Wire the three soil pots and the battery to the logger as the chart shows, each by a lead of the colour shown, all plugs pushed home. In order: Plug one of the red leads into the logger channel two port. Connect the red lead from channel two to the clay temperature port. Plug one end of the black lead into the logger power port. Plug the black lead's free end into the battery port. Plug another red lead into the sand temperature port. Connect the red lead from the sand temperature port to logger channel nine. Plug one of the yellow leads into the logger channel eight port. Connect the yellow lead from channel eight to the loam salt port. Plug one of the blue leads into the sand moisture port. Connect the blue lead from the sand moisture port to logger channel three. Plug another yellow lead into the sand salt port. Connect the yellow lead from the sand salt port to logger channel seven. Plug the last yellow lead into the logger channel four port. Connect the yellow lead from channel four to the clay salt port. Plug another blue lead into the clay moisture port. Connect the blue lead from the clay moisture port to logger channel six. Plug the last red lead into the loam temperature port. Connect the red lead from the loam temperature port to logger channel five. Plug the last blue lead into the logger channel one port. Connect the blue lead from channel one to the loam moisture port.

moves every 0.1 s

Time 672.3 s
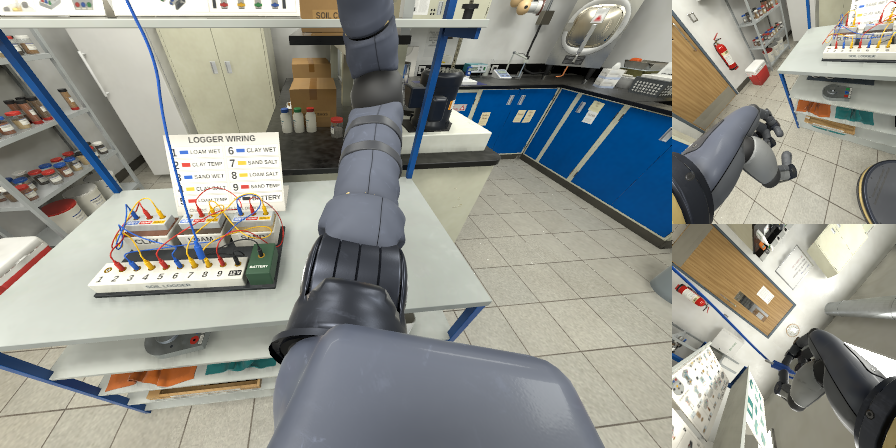C541 R441454347420491560440500420000t517536606i519556608m507545563r490543556l478541551e518524363 L379582175522594527577500436014t517473607i517432608m506457574r490459566l479461560e451552102 E420542

hold
R497499498500499500500
R495499497
R496499498500499500500
hold
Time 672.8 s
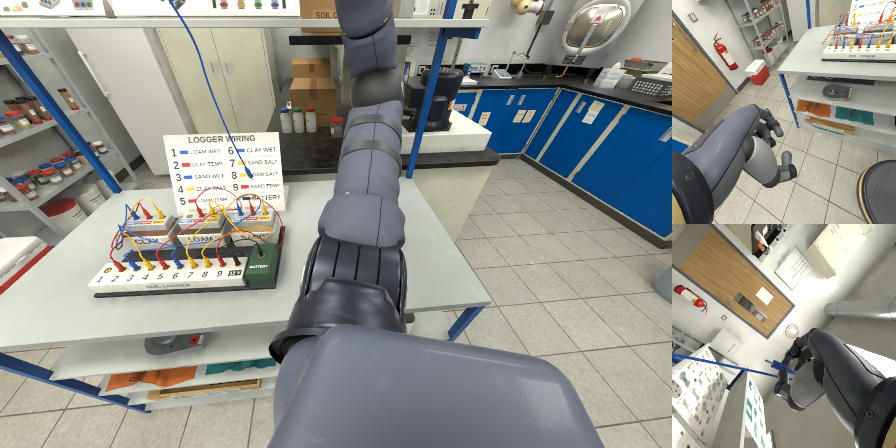C541 R439454346420491559441500419000t517536606i519556608m507545563r490543556l478541551e518524363 L379582175522594527577500436014t517473607i517432608m506457574r490459566l479461560e451552102 E420542

hold
R501500500
hold
hold
hold
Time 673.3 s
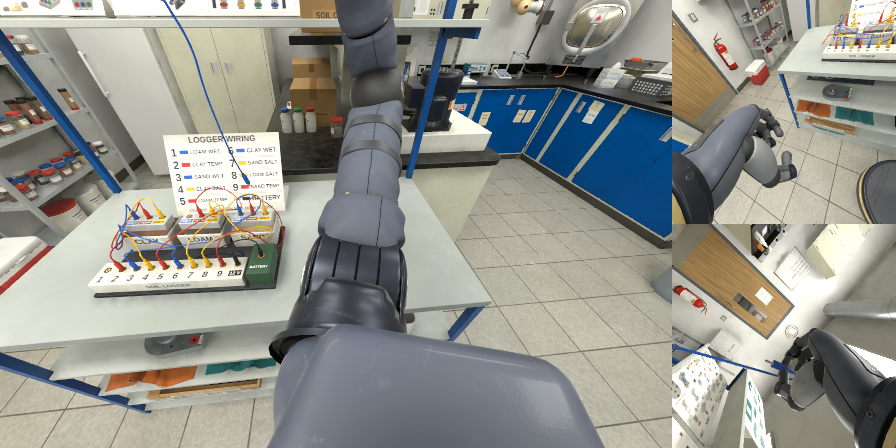C541 R439454346419491559441500419000t517536606i519556608m507545563r490543556l478541551e518524363 L379582175522594527577500436014t517473607i517432608m506457574r490459566l479461560e451552102 E420542

hold
hold
hold
Rt503516492i504482486
hold
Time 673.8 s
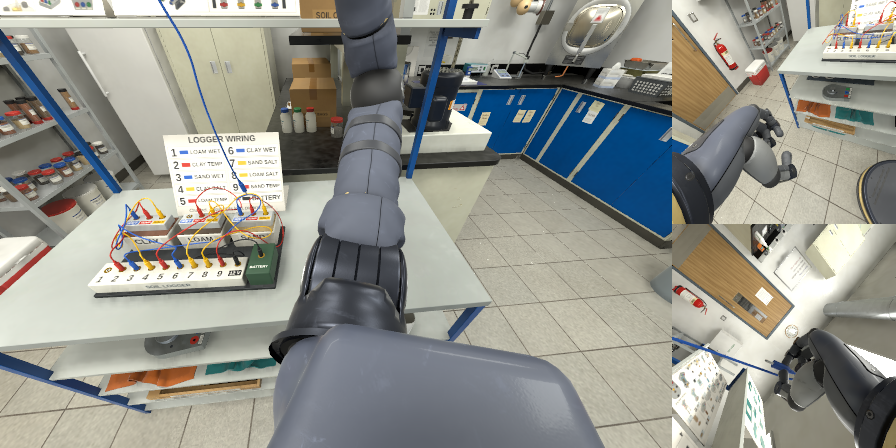C541 R439454346419491559441500419000t518536606i519555608m507545563r490543556l478541551e518524363 L379582175522594527577500436014t517473607i517432608m506457574r490459566l479461560e451552102 E420542

hold
hold
hold
hold
hold
